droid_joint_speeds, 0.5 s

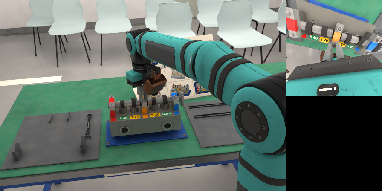R joints -26 -2 102 0 80 171, 583 251 958, 0 0 -100, 57 -82 0, 12. Camera -269 224 1500, 85 3 -53, 0 -100 -5

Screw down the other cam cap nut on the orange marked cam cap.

[0.00, 0.00, 0.00, 0.00, 0.00, 0.00, 0.80]
